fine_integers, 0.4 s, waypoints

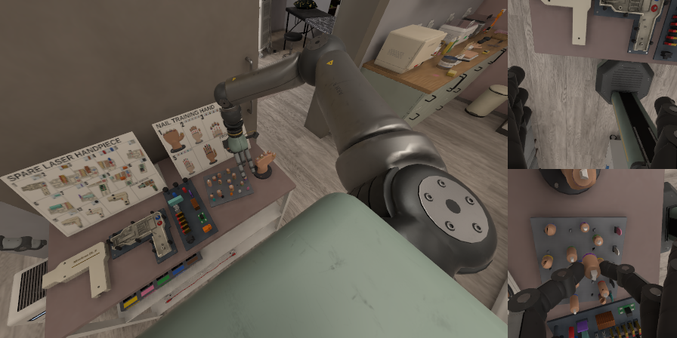R 546 -269 151, -17 2 -99, -98 14 17, 12, tips 0 -16 145, 23 85 143, 0 14 146, -23 85 143. L 427 339 390, 0 0 -100, 0 -100 0, 126, tips 0 76 145, 23 -74 147, 0 -74 147, -23 -74 147. Base. Head -35 53. Camera 116 -42 743, 49 -34 -80, -57 -82 0
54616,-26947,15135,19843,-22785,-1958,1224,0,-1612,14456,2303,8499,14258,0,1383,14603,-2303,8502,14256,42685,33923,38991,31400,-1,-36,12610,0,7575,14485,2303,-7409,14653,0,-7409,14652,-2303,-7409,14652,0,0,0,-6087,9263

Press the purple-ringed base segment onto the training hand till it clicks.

53470,-34132,19350,23437,-18703,-1586,0,0,-870,14130,2303,8779,14074,0,238,14203,-2303,8778,14074,42676,33940,39026,31410,-1,-7,12610,0,7575,14485,2303,-7410,14652,0,-7410,14652,-2303,-7410,14652,0,12,0,-6081,9262
